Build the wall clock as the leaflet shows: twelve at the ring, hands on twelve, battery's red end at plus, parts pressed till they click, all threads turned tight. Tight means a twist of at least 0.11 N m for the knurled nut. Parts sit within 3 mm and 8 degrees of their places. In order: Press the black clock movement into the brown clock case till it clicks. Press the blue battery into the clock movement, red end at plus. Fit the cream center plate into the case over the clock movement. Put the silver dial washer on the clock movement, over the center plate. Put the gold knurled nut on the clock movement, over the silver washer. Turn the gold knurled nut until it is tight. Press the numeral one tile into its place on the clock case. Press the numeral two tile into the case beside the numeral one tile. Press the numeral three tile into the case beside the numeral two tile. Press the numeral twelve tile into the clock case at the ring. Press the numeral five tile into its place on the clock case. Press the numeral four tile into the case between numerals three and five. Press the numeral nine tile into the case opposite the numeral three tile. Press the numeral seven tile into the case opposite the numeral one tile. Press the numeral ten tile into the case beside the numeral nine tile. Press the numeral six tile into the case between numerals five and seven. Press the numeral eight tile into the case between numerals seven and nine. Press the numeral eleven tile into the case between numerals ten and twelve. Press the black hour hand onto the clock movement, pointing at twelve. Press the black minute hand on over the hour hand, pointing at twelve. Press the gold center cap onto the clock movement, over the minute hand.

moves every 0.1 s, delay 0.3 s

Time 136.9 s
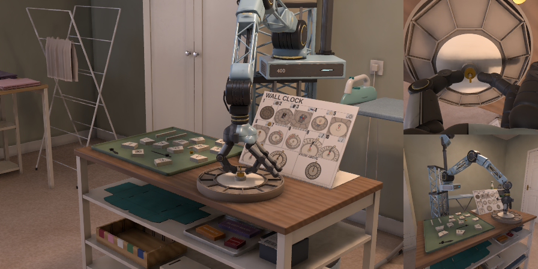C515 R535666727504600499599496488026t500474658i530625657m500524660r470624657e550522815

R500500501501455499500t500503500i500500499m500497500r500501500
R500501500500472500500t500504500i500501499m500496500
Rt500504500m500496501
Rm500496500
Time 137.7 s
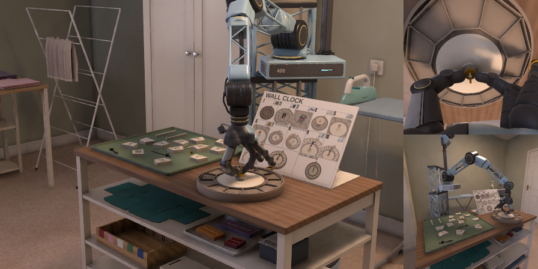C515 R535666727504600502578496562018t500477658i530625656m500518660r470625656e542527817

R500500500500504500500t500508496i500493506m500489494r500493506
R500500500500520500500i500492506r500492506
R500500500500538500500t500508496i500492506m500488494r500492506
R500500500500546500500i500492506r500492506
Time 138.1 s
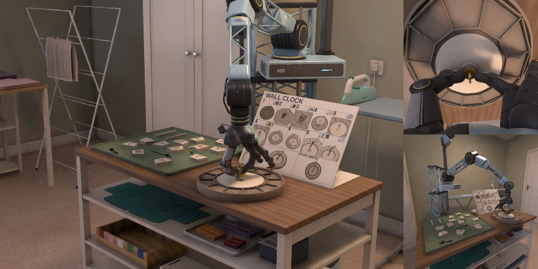C515 R535666727504600502579496561018t500477658i530620661m500518660r470619661e542526817

R500500499500547500500i500492505r500492505
R500500499500547500500i500492505r500492505
R500500499500548501500i500492505r500492505
R499500499500549501500i500492505r500492505
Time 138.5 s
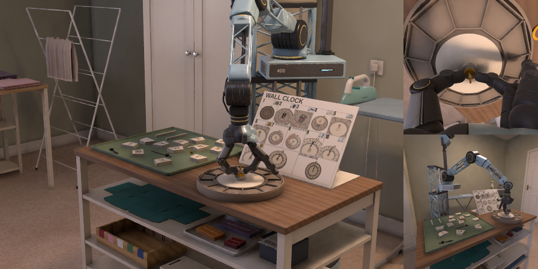C515 R535666727504600499600496502017t500477658i530611668m500518660r470610668e548523815

R499500500500549500500i500493504r500492504e525494492
R498500500500549500500
R498500500501548501500
R498499500501547501500i500498501r500496502
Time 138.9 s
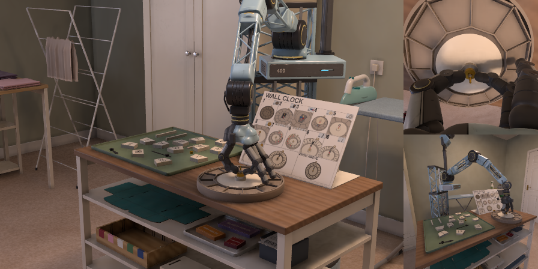C515 R535666727503600496575495434017t500477658i530601674m500518660r470601674e557520812

R498499500500547500500
R498499500500547500500
R498499500500547501500
R498499501500547501500
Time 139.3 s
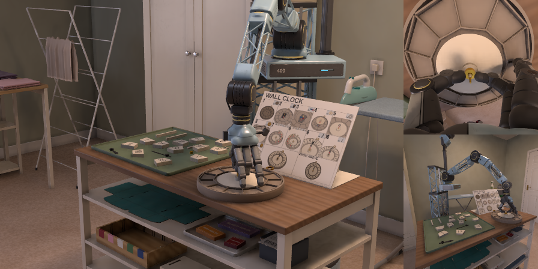C515 R535666726500600496511496401017t500477658i530599675m500518660r470596676e568520809

R498499501500547501500
R498499501500546501500
R498499501500545501500
R499499501500545500500
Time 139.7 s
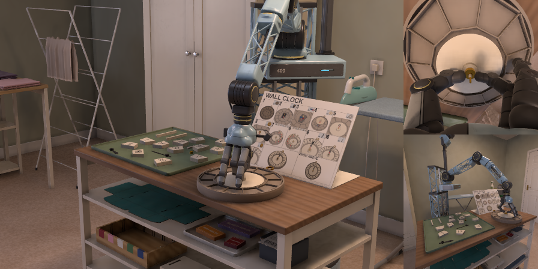C515 R535666726497600497443496418017t500478658i530598675m500518660r470594677e578521805

R499499501500545500500
R499499501500545501500
R499499501500544501500
R499499501500541500500e518512495
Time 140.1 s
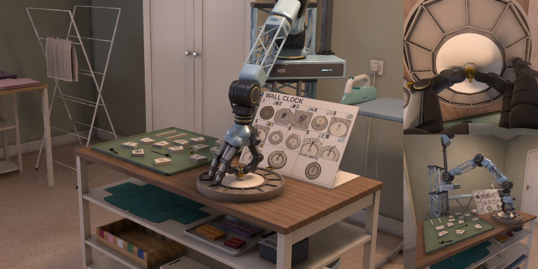C515 R534666727496600499404496473017t500477658i530598675m500517661r470594677e587525803

R499499501500536500500
R500499501501529501500
R499499501501520500500
R499499501500509500500
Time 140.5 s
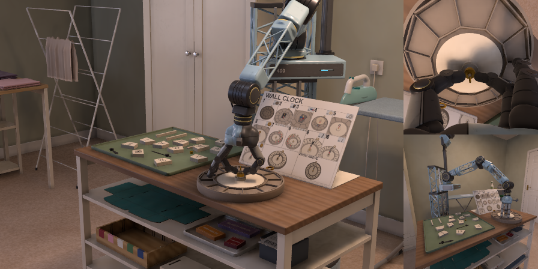C515 R534666727497600502406496534017t500477658i530598675m500517661r470594677e595530800

hold
hold
R500499501500508500500
R500499501500516500500
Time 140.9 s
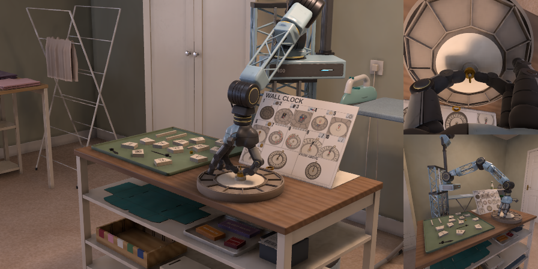C515 R534666727497600502414496551017t500477658i530598675m500517661r470594677e596532800

R500499501501519500500
R500499501500519500500
R499499500500512500500
hold
